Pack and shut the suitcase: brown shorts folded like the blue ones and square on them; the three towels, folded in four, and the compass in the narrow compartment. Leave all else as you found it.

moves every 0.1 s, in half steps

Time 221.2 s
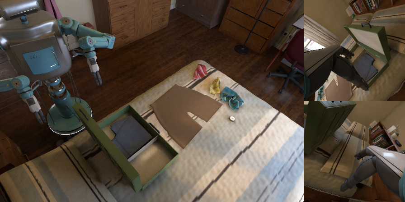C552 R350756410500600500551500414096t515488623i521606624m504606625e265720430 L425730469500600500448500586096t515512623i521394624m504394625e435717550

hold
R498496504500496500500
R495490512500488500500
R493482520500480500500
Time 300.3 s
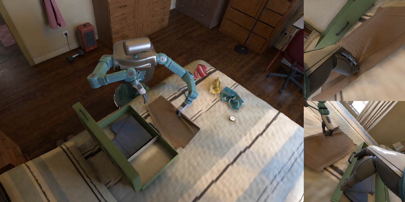C552 R500798487500600500567500426096t516490624i521603625m504603626e413769498 L587849487501600500572500570000t516457623i521441624m504447625e607817571

Li500504499
hold
hold
hold
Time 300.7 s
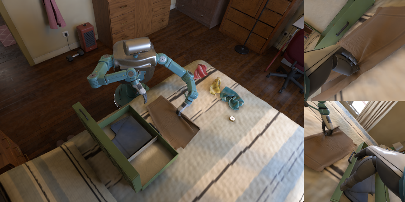C552 R500798487500600500567500426096t516490624i521603625m504603626e413769498 L587849487501600500572500570000t516457623i521441624m504447625e607817571

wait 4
L506496504
L512494509
L517492513m500506498
L519490517
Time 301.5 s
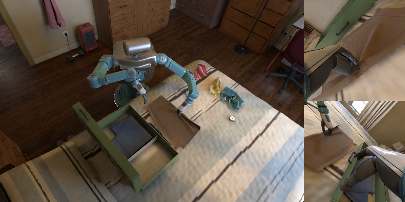C552 R500798487500600500567500426096t516490624i521603625m504603626e413769498 L589848489501600500572499570000t516457623i521442624m504447625e608816572

L521492519
L523498517t501492497i500504499
L523500517
L521500517
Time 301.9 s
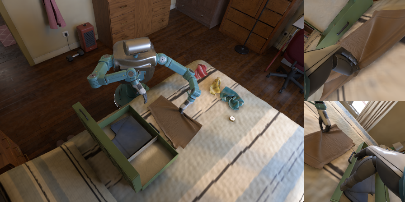C552 R500798487500600500567500426096t516490624i521603625m504603626e413769498 L593847492501600500572500570000t516457623i521442624m504447626e610814576

L521500517
L517500515
L512500509
hold
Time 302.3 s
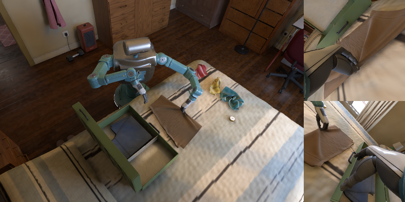C552 R500798487500600500567500426096t516490624i521603625m504603626e413769498 L597847495501600500572499570000t516457623i521442624m504448626e611813579

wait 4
L500502502
hold
hold
hold
L500500500
hold
L502500502
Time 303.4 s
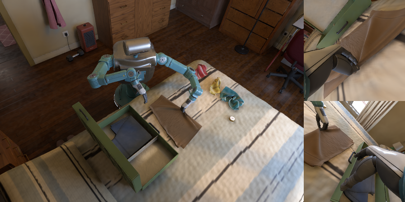C552 R500798487500600500567500426096t516490624i521603625m504603626e413769498 L597847495501600500572499570000t516457623i521442624m504448626e611813579

L508500506
L513500511
L515500513
L511500511
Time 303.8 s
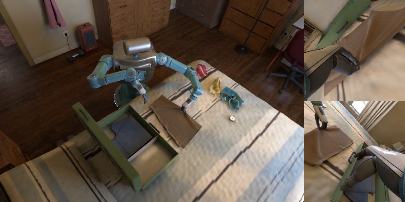C552 R500798487500600500567500426096t516490624i521603625m504603626e413769498 L599847497501600500572500570000t516457623i521442624m504448626e612812581

Lm501506497
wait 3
Lt500494498i500503499m500504498
Lt499504500i500497500m500495499
Lt499515501i500491501m500485500
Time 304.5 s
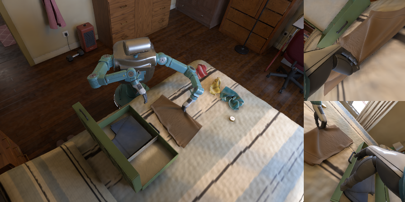C552 R500798487500600500567500426096t516490624i521603625m504603626e413769498 L599847498501600500572499570000t516457623i521441624m504447626e612811582

Lt499519502i500489501m500487500
Lm500487500
hold
Lt500503500m500496500
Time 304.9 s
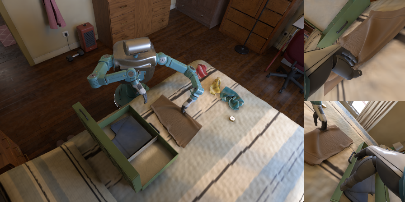C552 R500798487500600500567500426096t516490624i521603625m504603626e413769498 L599847498501600500572499570029t515475625i521430625m504431625e612811582

hold
hold
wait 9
L504482504500498502500t500505500i500495500m500495500
L506460508500496502500t500511500i500490500m500490500
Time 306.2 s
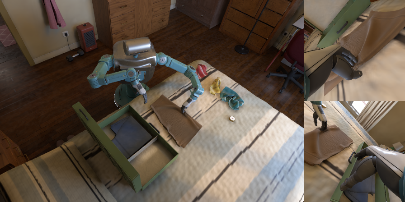C552 R500798487500600500567500426096t516490624i521603625m504603626e413769498 L599847498501600500572499570031t515476624i521430626m504430625e613811582

L507440514500492500500t500510500
L505432520500486500500
L501442530500480500500m500498500
L494460538500476502500
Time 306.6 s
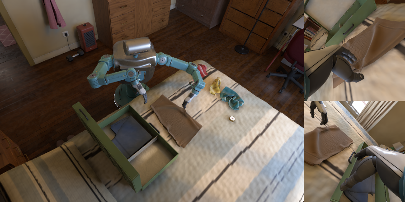C552 R500798487500600500567500426096t516490624i521603625m504603626e413769498 L601834501500600500566500575051t515486624i521420626m504420625e616803588

L488468541500474502500e507468558
L486468541500474500500e496510546
L488468543500472500500e488540535
L488464545500470500500e485546527
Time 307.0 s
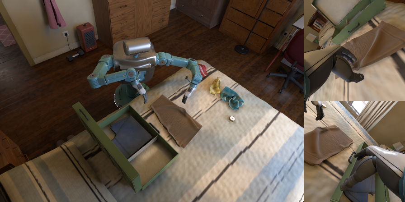C552 R500798487500600500567500426096t516490624i521603625m504603626e413769498 L598826511500600499548501588052t515487624i521420626m504420625e615803598

L488462547502470500500
L490460550502470500500
L488462549500468500500
L488462547500468500500e491516518
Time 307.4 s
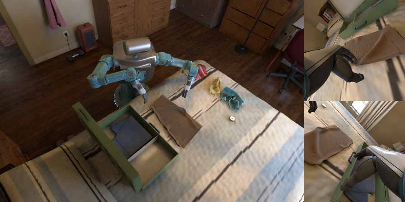C552 R500798487500600500567500426096t516490624i521603625m504603626e413769498 L596819520500600499530501596052t515487624i521420626m504420625e612811603

L486462547502470500500e497504518
L486462549502470500500
L488466545502472500500
L490470536502476500500
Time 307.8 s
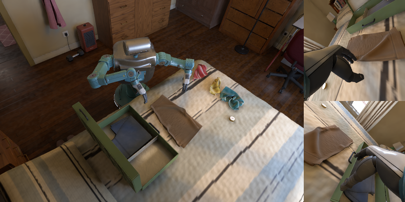C552 R500798487500600500567500426096t516490624i521603625m504603626e413769498 L592810532500600499504501600052t515487624i521420626m504420625e611812605

L493480526502484502500
L495490512
L500498502500498500500
hold
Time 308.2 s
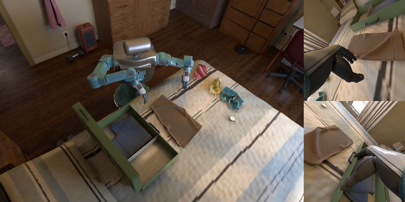C552 R500798487500600500567500426096t516490624i521603625m504603626e413769498 L591808535500600499497501600052t515487624i521420626m504420625e612811605

L500500500
B500499502
B500497510
B500494522
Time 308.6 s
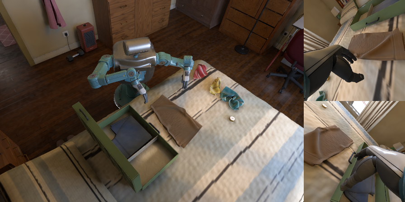C552 R501798487500600500567500426096t516490624i521603625m504603626e414769498 L592808536500600500496500600052t515487624i521420626m504420625e611811607

B500490535
B500487547
B500484557
B501482565
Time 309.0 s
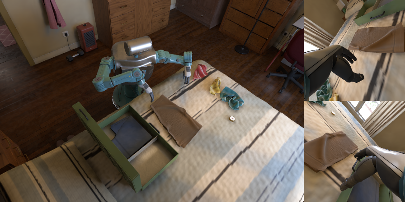C552 R512798490500600500576500435096t516490624i521603625m504603626e426769489 L597808549500600499484501599052t515487624i521420626m504420625e607811624

B501480571
B501479574
B501479574
B501480572
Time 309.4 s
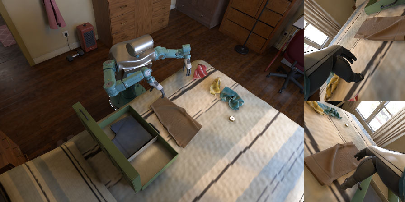C552 R532798498500600500588500453096t516490624i521603625m504603626e448769479 L601808575500600499463501593052t515487624i521420626m504420625e595811651

B501481569
B501483563
B500485554
B500488543
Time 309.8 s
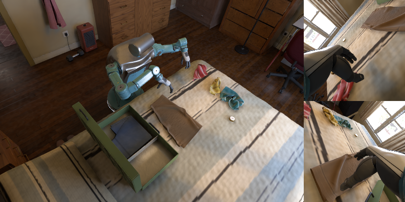C552 R549798512500600500596500473096t516490624i521603625m504603626e469769475 L600808601500600499444501583052t515487624i521420626m504420625e580811671

B500491531
B500495519
hold
hold
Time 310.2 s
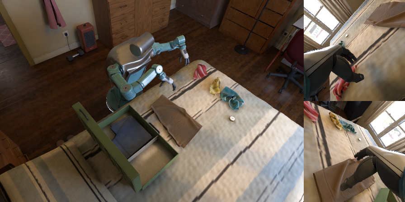C552 R554798516500600500598500480096t516490624i521603625m504603626e476769474 L599808609500600499438501579052t515487624i521420626m504420625e574811678

hold
hold
hold
R500498500 L500498500
R500490500e502502502 L500490500e500494500
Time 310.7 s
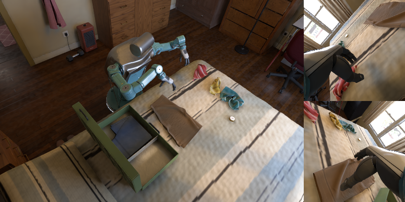C552 R554797516500600500598500479096t516490624i521603625m504603626e476769474 L599807609500600500439500579052t515487624i521420626m504420625e574811677

R498478502e504500506 L498480502e498482502
R498466504e501492512 L498468502e496468506
R498456502498500498500e497480516 L498458502498500498500e496456508
R498448502e497474518 L498448502e500446508
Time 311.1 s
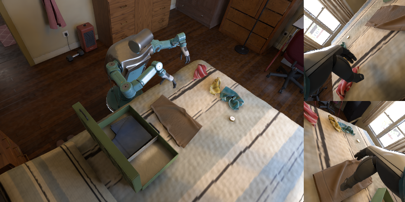C552 R553789517501600499598499479096t516490624i521603625m504603626e476766477 L599799609501600499439502579052t515487624i521420626m504420625e574805678

R498450500e497472516 L498450502e502446506
R502458500e497474516 L500458500e500452506
R500464500e495474516 L500464500e496458506
R500464500e493470516 L500462500e494454508
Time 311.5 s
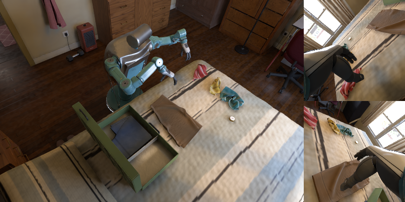C552 R553780517501600499598499479096t516490624i521603625m504603626e475761480 L598790609501600499439502579052t515487624i521420626m504420625e573794680

R500460500e493466516 L500458500e494450508
R500456500e493466516 L500458500e496448508
R500460500e495468516 L500460500e496450508
R500464500e495470516 L500464500e494454508
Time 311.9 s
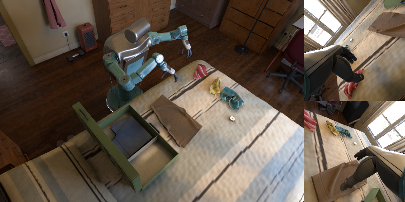C552 R553771517501600499598499479096t516490624i521603625m504603626e474754483 L598782609501600499439502579052t515487624i521420626m504420625e572783682

R500462500e495468516 L500462500e494452508
R500458500e495466516 L500458500500500500500e496448508
R500460500e495468516 L500458500e496448508
R502462500e495468516 L500462498e494450508
